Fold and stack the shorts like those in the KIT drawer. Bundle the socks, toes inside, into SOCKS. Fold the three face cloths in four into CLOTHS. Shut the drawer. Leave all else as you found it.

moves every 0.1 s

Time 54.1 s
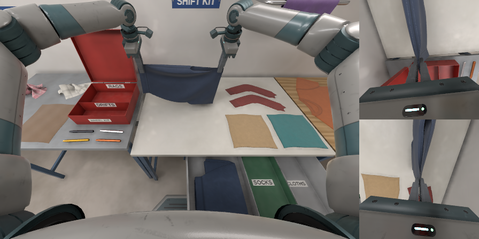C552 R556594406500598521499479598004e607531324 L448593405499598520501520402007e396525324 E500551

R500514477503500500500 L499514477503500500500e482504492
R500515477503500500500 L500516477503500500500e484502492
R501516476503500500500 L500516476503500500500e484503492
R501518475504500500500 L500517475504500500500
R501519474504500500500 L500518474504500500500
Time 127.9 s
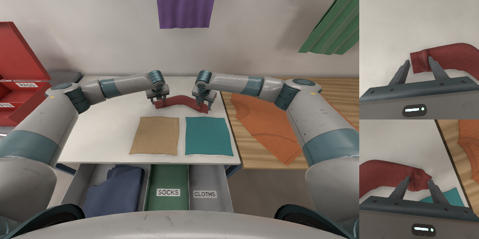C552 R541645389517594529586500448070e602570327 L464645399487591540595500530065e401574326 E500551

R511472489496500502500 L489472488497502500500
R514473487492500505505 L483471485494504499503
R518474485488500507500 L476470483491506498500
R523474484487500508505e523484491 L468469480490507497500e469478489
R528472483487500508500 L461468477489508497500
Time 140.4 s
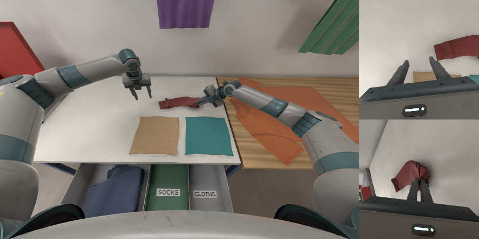C552 R528646396442573535562568462009e623590307 L445626388495597526598500518071e381561318 E500551

R513504491502500502500
R513502491501500502500
R512502491501500502500
R509500493
hold
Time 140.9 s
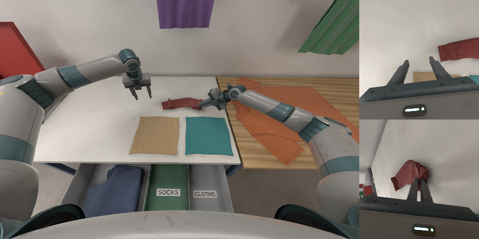C552 R533648393440571537561570463009e628592302 L445626388495597526598500518071e381561318 E500551

hold
hold
hold
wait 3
R497498500500500500510
R495496502500500500521
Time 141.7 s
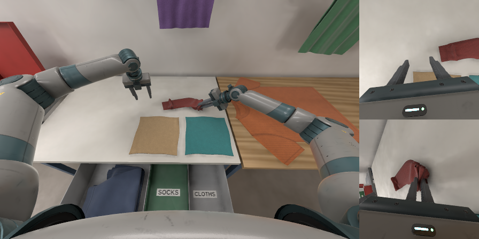C552 R534648393440571537561571463019e628592302 L445626388495597526598500518071e381561318 E500551

R495495502
R497496501
R499494499499500499500
R503491497499500497500
R507488494498500496500
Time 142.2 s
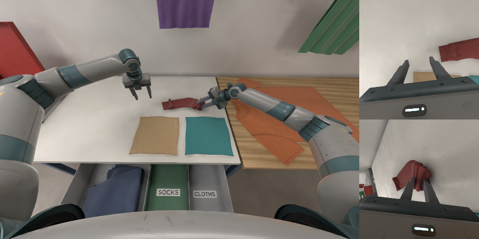C552 R533646393440572536561570463030e627590303 L445626388495597525598500518071e381561318 E500551

R511486492498500495500
R513485490497500495500
R514484490497500495500
R514483491497500496500
R512484492497499495514
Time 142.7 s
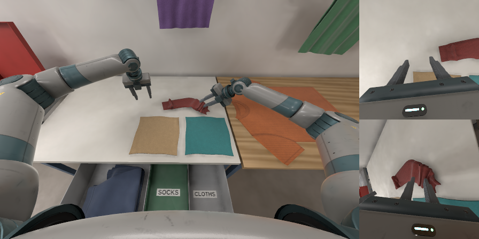C552 R538640390445577533566564460030e630585303 L445626388495597526598500518071e381561318 E500551

R510484493495497491500
R509484493493495487511
R509484493492494484500e485473524
R509484493491493482512e481470527
R509484493491492481500
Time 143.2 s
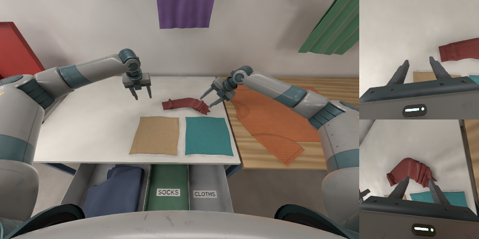C552 R542634388457587524577549460067e628576308 L445626388495597526598500518071e381561318 E500551

R508483494491492481512
R507482494491492481500
R507482495491493482500
R505485496494495487500
hold
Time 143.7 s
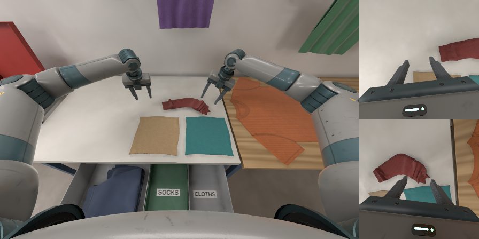C552 R545628386478597509590524464079e619566318 L445626388495597525598500518071e381561318 E500551

hold
hold
hold
hold
R490506508498503496496
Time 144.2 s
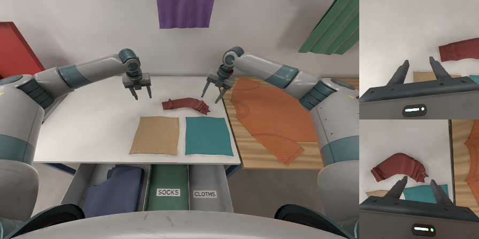C552 R545627385481598508591521465079e618565319 L445626388495597526598500518071e381561318 E500551

R480512517496507493491
R473518522495509490500
R474520522495510489496
R480521516495511488500
R487521510496510489500
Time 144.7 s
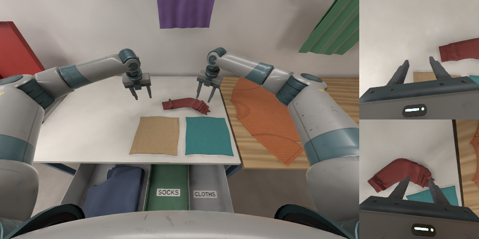C552 R537634393493600502588507454066e600565328 L445626388495597525598500518071e382561318 E500551

R493522505497507492500
R498523502
R500525500
R500524499e493511500
R500518499
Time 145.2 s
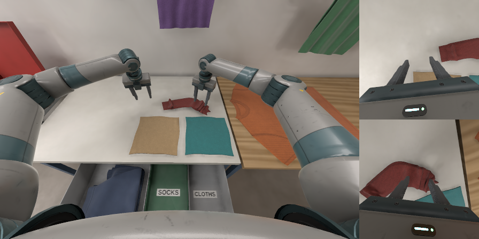C552 R535643394500600499586500448066e591569330 L445626388495597526598500518071e381561318 E500551

hold
hold
R501500499
hold
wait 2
R500502499
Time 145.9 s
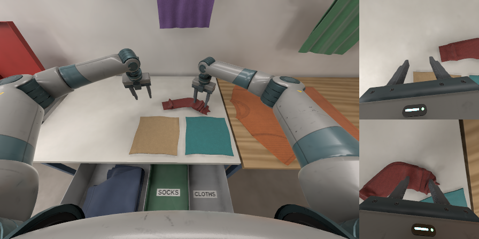C552 R535646395500600500586500448066e591570330 L445626388495597526598500518071e381561318 E500551

R500505499
R500507499
R501508499
R501508498
R501508498
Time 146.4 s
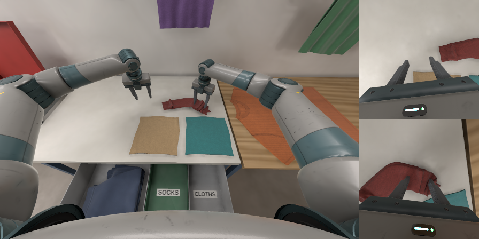C552 R535649395500600500586500448066e591571330 L445626388495597526598500518071e381561318 E500551

R500506498
R500503499500501500497
R500502499500501500509
R501502498
hold
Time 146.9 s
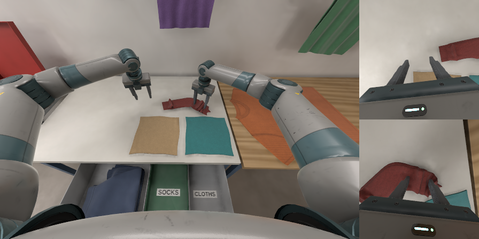C552 R535650395499600500585501448065e591572330 L445626388495597526598500518071e381561318 E500551

hold
hold
hold
R501501498500500499493
hold
hold
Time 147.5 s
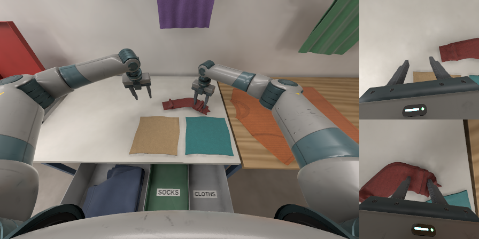C552 R535650395500600501585501448058e591572330 L445626388495597526598500518071e381561318 E500551

hold
R501502499499500499493
hold
hold
R502501498
hold
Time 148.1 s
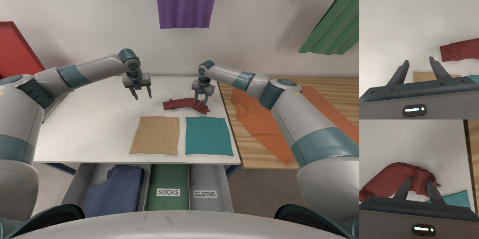C552 R535650395500600501585500448051e590572330 L445626388495597526598500518071e381561318 E500551

R502501498500500500493
hold
hold
hold
R501502498499500499492
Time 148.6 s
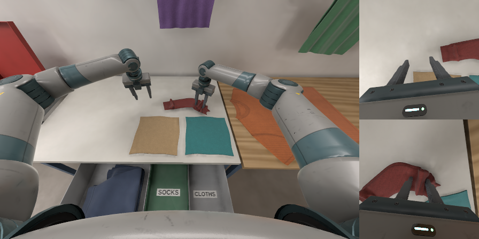C552 R535650395499600501585501448045e591572330 L445626388495597526598500518071e381561318 E500551

hold
hold
hold
R501501498500500500493
hold
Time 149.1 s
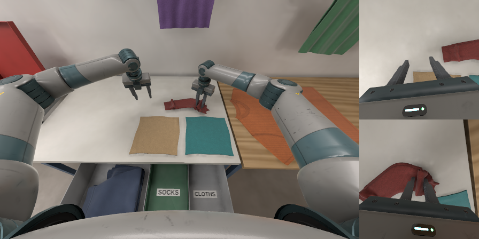C552 R535650395500600501585501448030e591572330 L445626388495597526598500518071e381561318 E500551

R502502498500500499493
hold
R502502499499500499493
hold
hold
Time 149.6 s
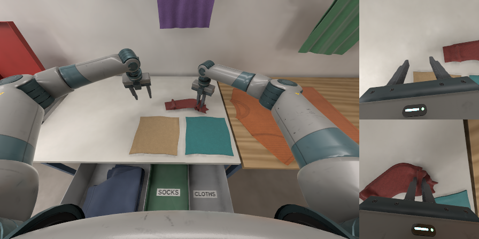C552 R535650395500600500585500448017e591572330 L445626388495597526598500518071e382561318 E500551

hold
R501501498
R501501498500500500493
hold
hold
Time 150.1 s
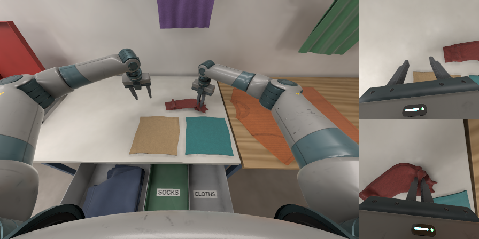C552 R535650395499600500585501448011e591572330 L445626388495597526598500518071e381561318 E500551

hold
R501502498500500499494
R501502498500500499494
hold
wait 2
R501497499
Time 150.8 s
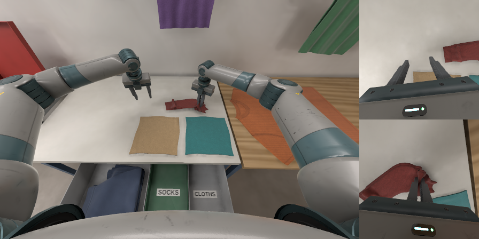C552 R535650395500600501585501448008e591572330 L445626388495597526598500518071e381561318 E500551

R500493499
R499488500
R497485500
R496482501
R495481502
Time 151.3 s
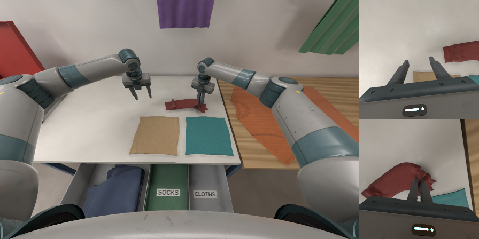C552 R534646395500600501585500448008e590570330 L445626388495597525598500518071e381561318 E500551

R494480503501500502500
R492480504502500504500
R490479506503500506500
R488478507504500507500
R486476508504500507500e500491501
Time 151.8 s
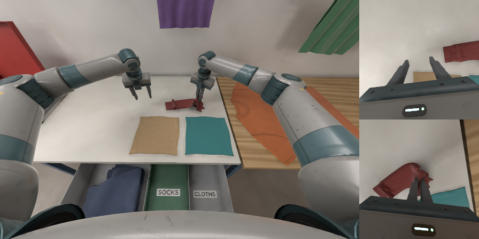C552 R531638397495600503585506448008e591568331 L445626388495597526598500518071e381561318 E500551

R485475508504500507500
R483474509504500507500
R483475509504500507500
R487481507
hold
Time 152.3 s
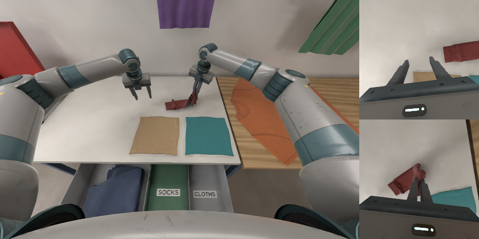C552 R524629401486599508584516449008e591564331 L445626388495597526598500518071e381561318 E500551

hold
R500498499
hold
hold
hold
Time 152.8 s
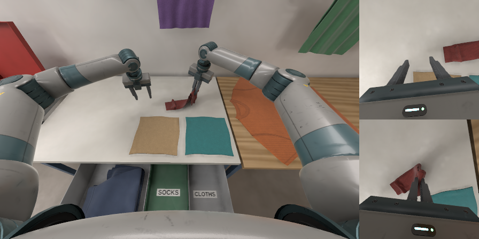C552 R524628401485599509584517449008e590564332 L445626388495597525598500518071e381561318 E500551

hold
hold
hold
R501503498502500503500
R503507497504499507500
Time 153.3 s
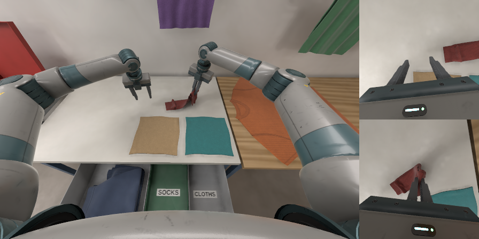C552 R523629401485598509584518449008e591564331 L445626388495597526598500518071e381561318 E500551

R504511496506499509500
R505512496506499510500
R506512495506499510500
R506512495506498511500
R507511495506498511500
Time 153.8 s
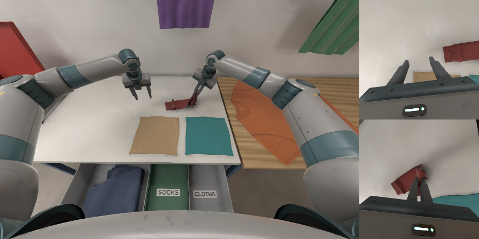C552 R525634400472595516582532452008e602571326 L445626388495597526598500518071e381561318 E500551

R508511495506498511500
R509511494506498510500
R510511494505498509500
R511512494505498509500
R513512494505498509500e521515483
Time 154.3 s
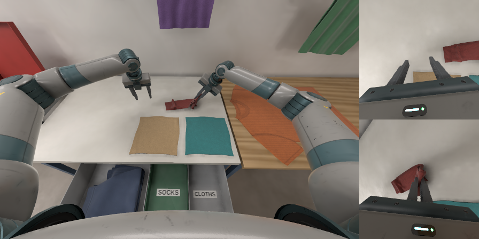C552 R529639399460589522578546457008e612579319 L445626388495597526598500518071e381561318 E500551

R514511494505498509500
R515511493505499509500
R515511493504499509500
R515510493504498509500
R514508493504498509500
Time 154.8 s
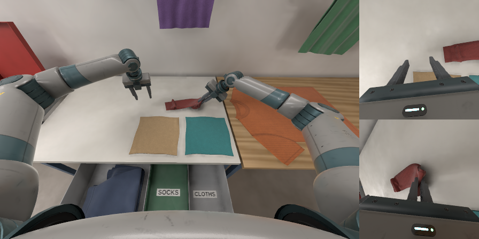C552 R534643396449582526572558462008e621584311 L445626388495597526598500518071e381561318 E500551

R514506493505498508500
R514505492
R514504493
R513504493
R513504493
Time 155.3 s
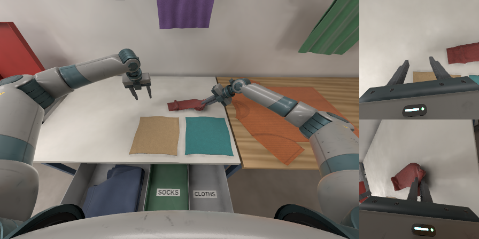C552 R540646394443577529569564466008e627588304 L445626388495597526598500518071e381561318 E500551

R513502492
R511501493
R508500494
hold
hold
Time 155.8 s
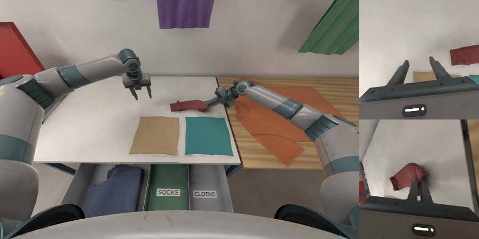C552 R544647392443577529569564466008e630588301 L445626388495597526598500518071e381561318 E500551

R500499499
hold
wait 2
R497497500500500500507
R495496501500500500522
R494495502
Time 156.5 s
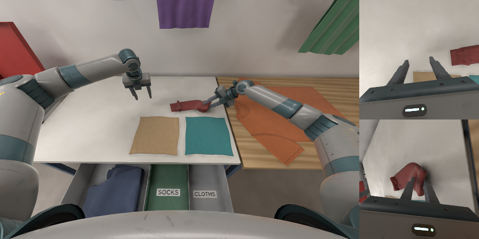C552 R544647392443577529569564466030e630588302 L445626388495597526598500518071e381561318 E500551

R496494501500500500504
R501493498499500497500
R507492495497500493505
R514491492496500490500
R518491491495500489505
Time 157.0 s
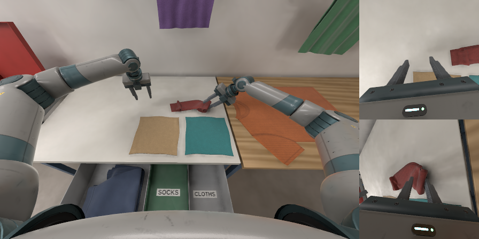C552 R546644391448582526573558464045e630585304 L445626388495597526598500518071e381561318 E500551

R518489490494500489500
R516488491494499489512
R511484493494498487500e491477517
R508483495493495485512
R505478496493494483500
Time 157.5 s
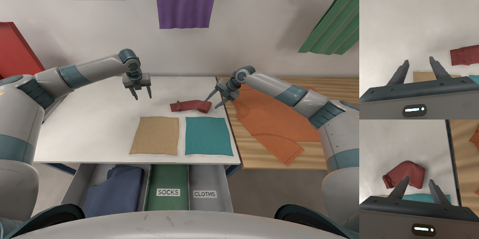C552 R551639389463591518583541462068e629577308 L445626388495597526598500518071e381561318 E500551

R505474496492493482512
R504470496492493482500
R505469497493493483500
R503476498495495488500
R502485498
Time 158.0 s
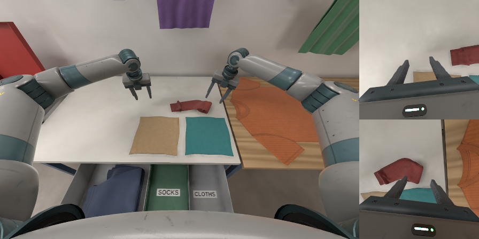C552 R553629388482598507592519467080e620566317 L445626388495597525598500518071e381561318 E500551

hold
hold
hold
hold
R480502505499497497505
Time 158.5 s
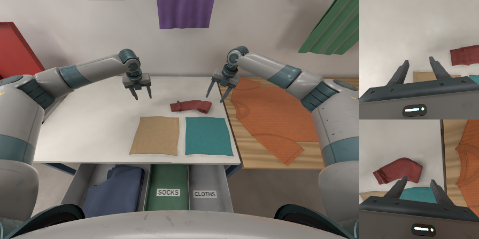C552 R553628388483598506593518467081e619565318 L445626388495597526598500518071e381561318 E500551

R462506512499495494510
R448509516498492492500
R447512516498492491504e434497532
R454513514498492490500
R462514511499492490505
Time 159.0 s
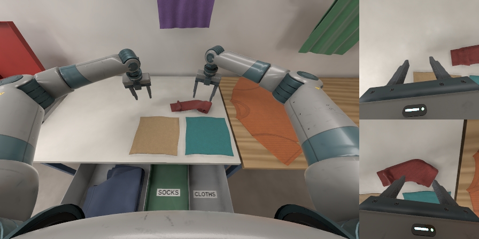C552 R535632394494600501597506477099e599564328 L445626388495597525598500518071e382561318 E500551

R473515508499492491500
R482517505499492491500
R491519503499494494500
R496521501
R499524499
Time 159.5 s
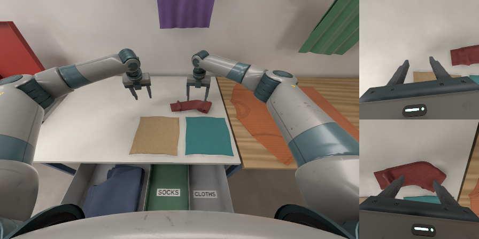C552 R528640396503600499599496485099e584566333 L445626388495597526598500518071e382561318 E500551

R500524499
R500518499
hold
hold
hold
hold
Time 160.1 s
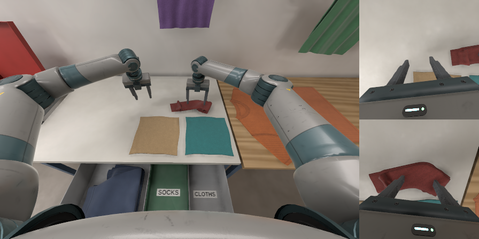C552 R528646396503600499599496485099e583570333 L445626388495597526598500518071e381561318 E500551

R501502499
R501505499
R501508499
R501509499
R500509499
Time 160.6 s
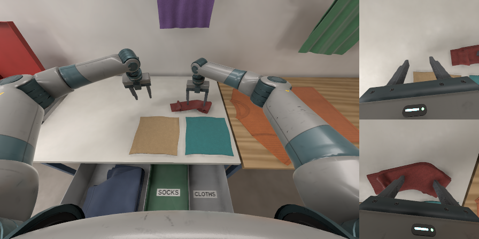C552 R528649396503600499599497485099e582571332 L445626388495597526598500518071e381561318 E500551

R500509498
hold
hold
R501502499
hold
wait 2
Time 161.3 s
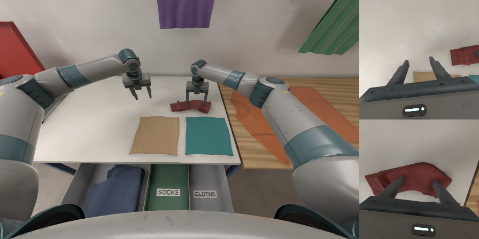C552 R528650396504600500599496485099e582572332 L445626388495597526598500518071e381561318 E500551

hold
R501502498500500500492
hold
hold
hold
R501502498500500501492
